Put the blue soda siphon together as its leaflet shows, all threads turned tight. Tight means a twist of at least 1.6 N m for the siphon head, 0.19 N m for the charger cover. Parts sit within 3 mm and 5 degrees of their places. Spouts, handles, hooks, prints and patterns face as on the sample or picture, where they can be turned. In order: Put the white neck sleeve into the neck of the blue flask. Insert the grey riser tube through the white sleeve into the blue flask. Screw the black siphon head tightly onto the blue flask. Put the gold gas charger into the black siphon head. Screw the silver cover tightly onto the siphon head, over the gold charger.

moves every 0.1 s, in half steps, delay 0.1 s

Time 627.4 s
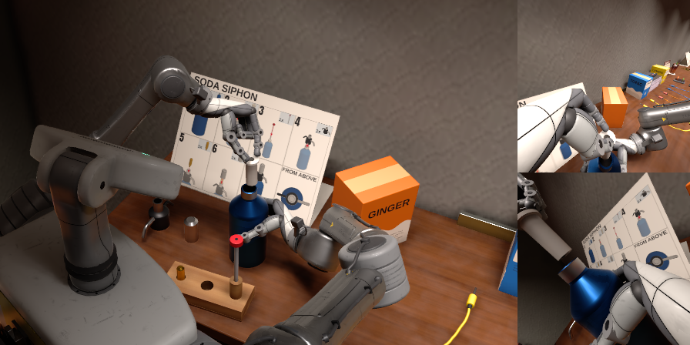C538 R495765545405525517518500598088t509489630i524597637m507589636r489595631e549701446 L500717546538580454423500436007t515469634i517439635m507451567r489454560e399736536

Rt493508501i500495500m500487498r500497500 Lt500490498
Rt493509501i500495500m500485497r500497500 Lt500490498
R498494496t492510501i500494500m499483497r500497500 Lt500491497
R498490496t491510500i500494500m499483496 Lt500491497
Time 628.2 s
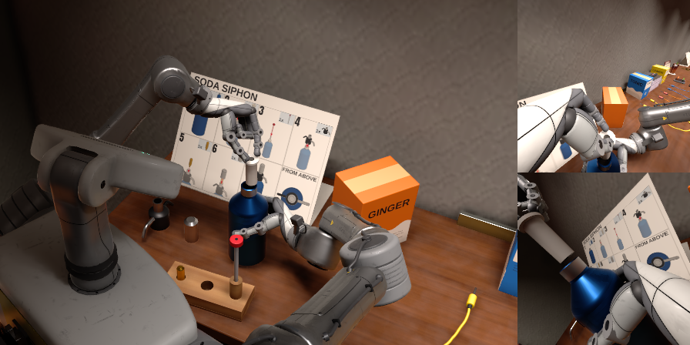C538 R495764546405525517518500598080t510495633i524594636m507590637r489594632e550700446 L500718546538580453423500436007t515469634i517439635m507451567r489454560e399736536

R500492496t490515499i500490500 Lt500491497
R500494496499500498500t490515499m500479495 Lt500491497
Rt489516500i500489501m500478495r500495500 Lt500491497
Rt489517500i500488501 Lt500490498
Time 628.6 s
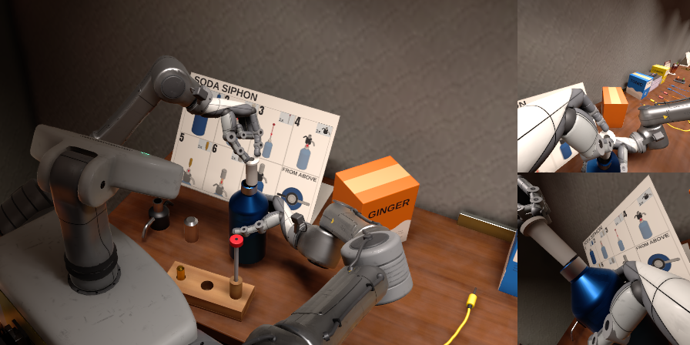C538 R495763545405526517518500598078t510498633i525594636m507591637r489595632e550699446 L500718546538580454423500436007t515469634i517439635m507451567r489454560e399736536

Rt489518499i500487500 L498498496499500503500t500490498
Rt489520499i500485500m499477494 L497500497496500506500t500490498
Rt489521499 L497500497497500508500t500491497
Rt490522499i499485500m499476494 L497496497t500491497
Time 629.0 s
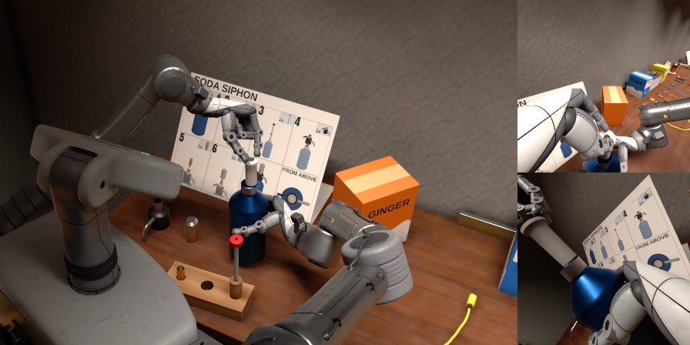C538 R495763545405526517518500598078t510498633i525594636m507591637r489595632e550699446 L499718546536580452423497436007t515469634i517439635m507451567r489454560e399735537

Rt490523499r501494500 L498498496t500491497
Rt490524499i500484500 L500506496t500490498
Rt490525499i500483500 L500524496t500490498
Rt490527499m500475494 L500544496t500490498e495530478
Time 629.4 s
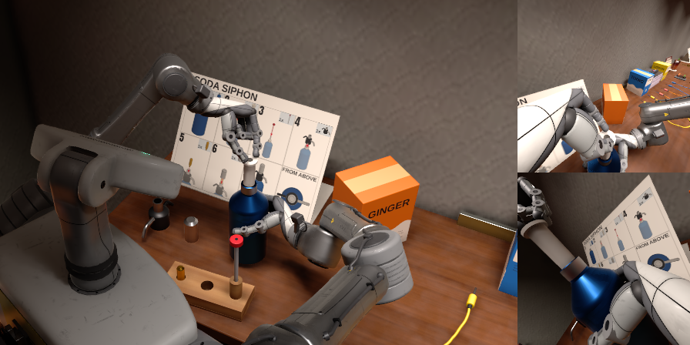C538 R495763545405526517518500598078t510498633i525594636m507591637r489595632e550699446 L499719546535580452423496436007t515469634i517439635m507451567r489454560e399735537

Rt490528499i499482500 L498556496t500491497e493538473
Rt490529499 L498560494t500491497
Rt491531498i499481499m499474493 L499548494t500491497
Rt491531498 L500530496t500490498
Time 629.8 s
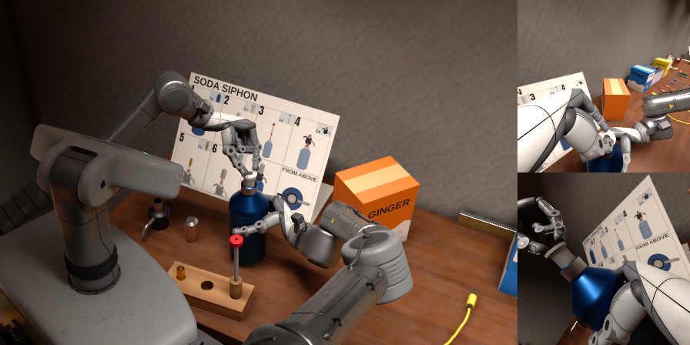C538 R495763545405526517518500598078t510498633i525594636m507591637r490595632e550699446 L499731546535580452423496437007t515469634i517439635m507451567r489454560e396742531

Rt491531498i499481500 L500512496t500490498
Rt491531498i499482500 L498502496t500490498
Rt491531498 Lt500491497
Rt491531498r500494500 Lt500491497
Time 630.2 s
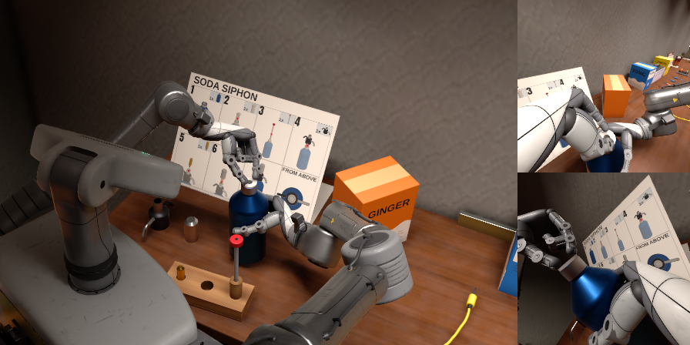C538 R495763545405526517518500598077t510499633i525594636m507591637r490595632e550699446 L499734546535580452423496436007t515469634i517439635m507451567r489454560e395743530

Rt491531498m499474493 Lt500491497
Rt491531498 Lt500490498
Rt491531498 Lt500490498
Rt491531498 L499496494t500490498
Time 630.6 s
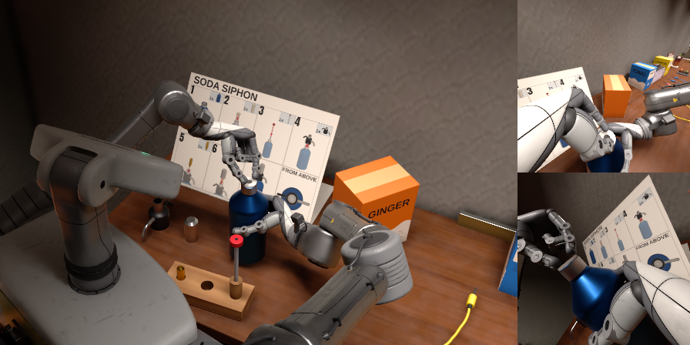C538 R495763545405526517518500598077t510499633i525594636m507591637r490595632e550699446 L499734546535580452423496436007t515469634i517439635m507451567r489454560e396743530

Rt491531498 Lt500491497
Rt491531498 Lt500491497
Rt491531498 Lt500491497
Rt491531498 Lt500490498
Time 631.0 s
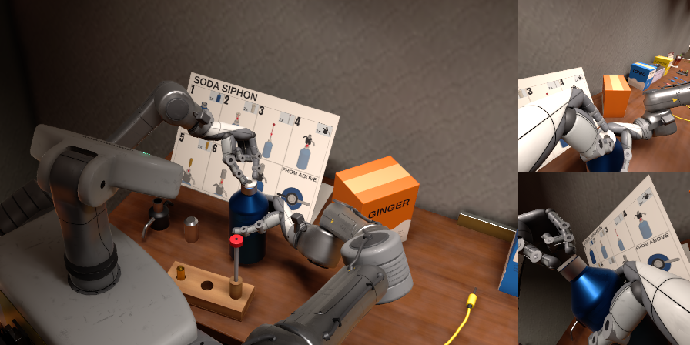C538 R495763545405526517518500598077t510499633i525594636m507591637r490595632e550699446 L499734545535580452423496436007t515469634i517439635m507451567r489454560e395743530

Rt491531498 Lt500491498
Rt491531498 L500496496t499496499i500500499m500500502r500501503
Rt491531498 L500494496t498507500i499486501m500501508r500501506
Rt491531498 Lt498514500i499477501m500500508r501504508
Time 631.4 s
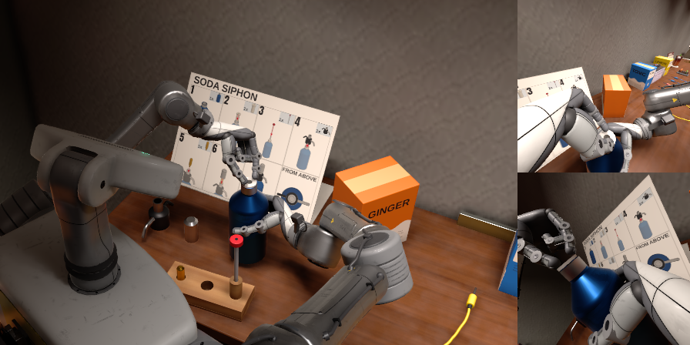C538 R495763545405526517518500598077t510499633i525594636m507591637r490595632e550699446 L499734545535580452423496436007t516468634i517438634m507452569r489454562e396743530

Rt491531498 L498492496t497515501i499479501m500501509r500502508
Rt491531498 L497482499
Rt491531498 L496468500
Rt491531498 L491456495499500498500m500500501
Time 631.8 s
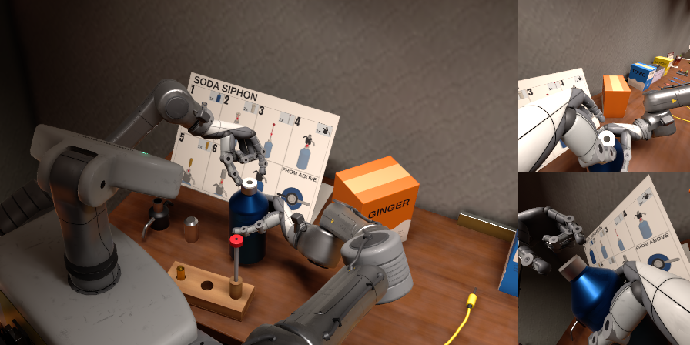C538 R495763545405526517518500598077t510499633i525594636m507591637r490595632e550699446 L499731546535580452423496436033t513484634i516415636m507453579r489457571e396741532

Rt491531498 L486450487498500494500e506490508
Rt491531498 L479460466495500493500e497504497
Rt491531498m500475494 L472474445495500493500e485516485
Rt491531498 L467486423492500492500e473526472
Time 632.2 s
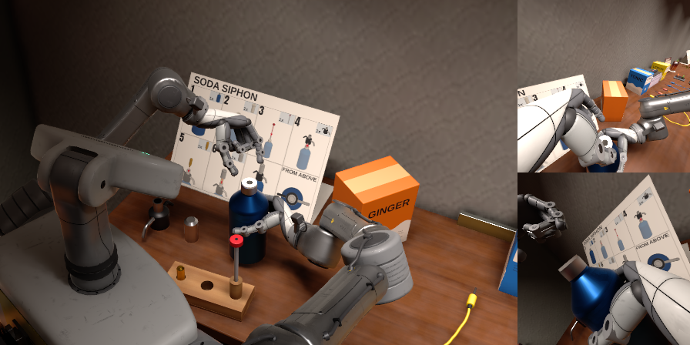C538 R495763545405526517518500598077t510499633i525594636m507591637r490595632e550699446 L496723542538578450423497436034t513484634i516415636m507453580r489457571e394741531

Rt491531498 L461494408492500491500e467534464
Rt491531498 L460500402492500491500e465540458
Rt491531498r500494500 L464504405492500491500e468540455
Rt491531498 L476516419492502491500e474542450
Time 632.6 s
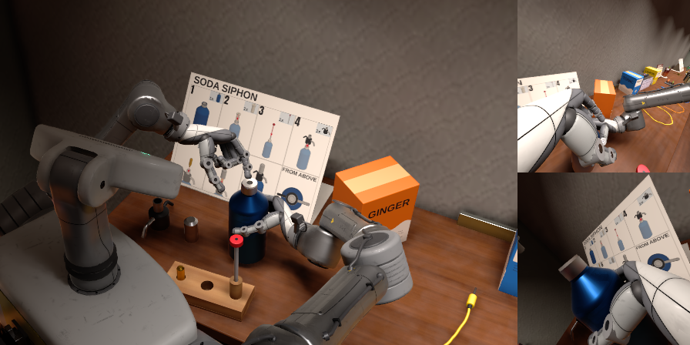C538 R495763545405526517518500598077t510499633i525594636m508591637r490595632e550699446 L488722524543573447423499436034t513484634i516415636m507453580r489457571e386748523

Rt491531498 L489530433492502492500e481544445
Rt491531498 L497536453e489538453
Rt491531498 L503530472497500497500e494528466
Rt491531498 L504518485
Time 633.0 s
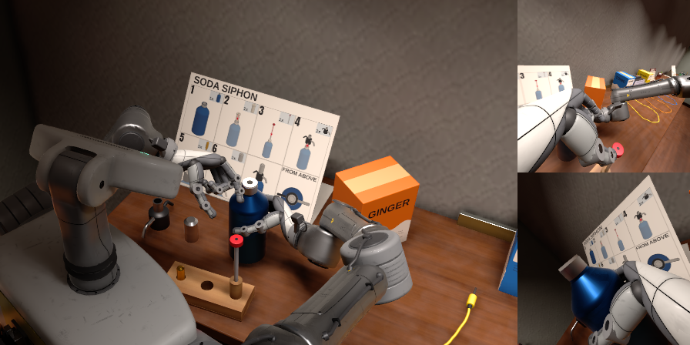C538 R495763545405526517518500598077t510499633i525594636m508591637r490595632e550699446 L486728512546569444423500436034t513484634i516415636m507453580r489457571e383756514

Rt491531498
Rt491531498
Rt491531498
Rt491531498 L502502495t500498500i500502500
Rt491531498 L509518485t501495500i500505500
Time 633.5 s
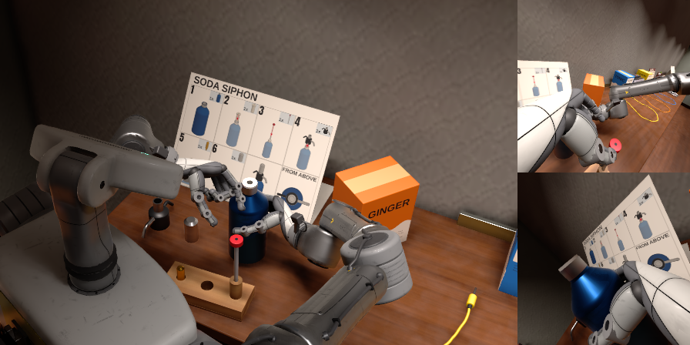C538 R495763545405526517518500598077t510499633i525594636m508591637r490595632e550699446 L487730512547568444423500436034t513484634i516415636m507453580r489457571e383757513

Rt491531498 L516536476502502499500i500505500
Rt491531498 L520546470t501496500i500505500
Rt491531498 L519544472t501496500i500506500
Rt491531498 L514532477t501496500i500506500
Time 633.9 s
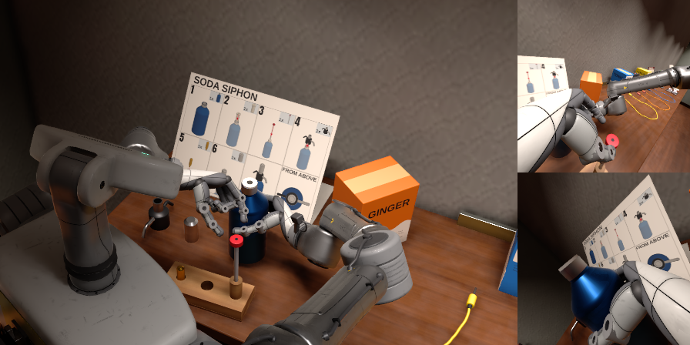C538 R495763545405526517518500598077t510499633i525594636m508591637r490595632e550699446 L490736508546568444423500437027t514479634i516420636m507453580r489457571e383760508

Rt491531498 L509518485t501495500i500506500
Rt491531498 L505508491t501495500i500506500
Rt491531498 Lt501495500i500506500e507504497
Rt491531498 Lt501495500i500506500
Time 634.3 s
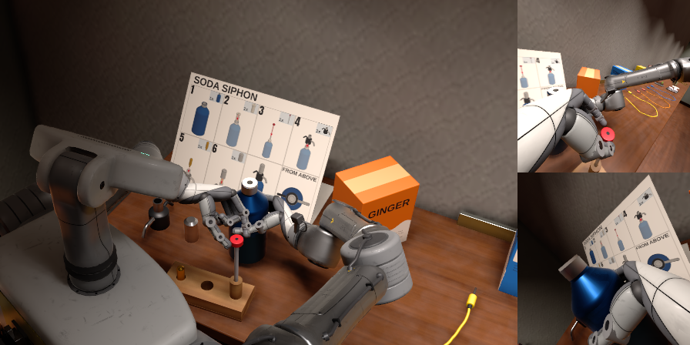C538 R495763545405526517518500598077t510499633i525594636m508591637r490595632e550699446 L492741505546568444423500437016t515473634i516428636m507453580r489457571e383763504

Rt491531498 Lt501495500i500506500
Rt491531498 Lt500497499i500504499
Rt491531498 Lt500493498i501508497m500500498r500500499
Rt491531498 L498498496t501488497i502511496m500500496r500500497
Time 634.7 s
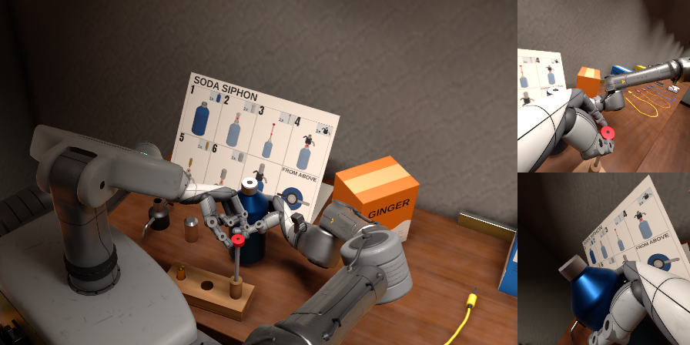C538 R495763545405526517518500598077t510499633i525594636m508591637r490595632e550699446 L492741505547568444423500437013t515471635i516431636m507453580r489457571e383763504

Rt491531498 Lt501487497i502511497
Rt491531498 Lt501487497i502511497m500500497r500500497
Rt491531498 Lt501487497m500500497r500500497
Rt491531498 L500490496t501487497m500500497r500500497
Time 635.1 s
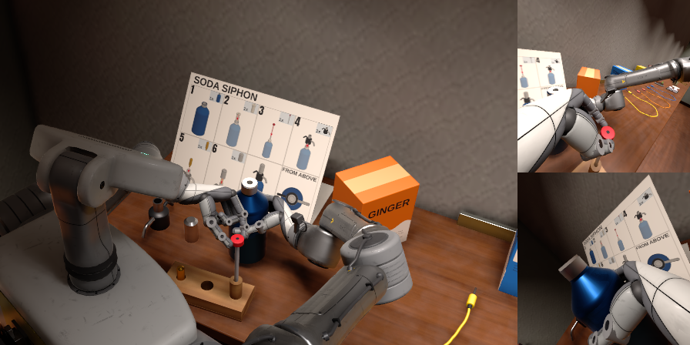C538 R495763545405526517518500598077t510499633i525594636m508591637r490595632e550699446 L492741505546568444423500437012t515470634i517432635m507453575r489457567e383763504

Rt491531498 L500480496t501488497m500500497r500499497
Rt491531498 L498464496t501488497m500500497r500499497
Rt491531498 L498448496t501488497m500500497r500499497e526482537
R500496496t491531498 L500430496t501488497m500500497r500499497e537472552
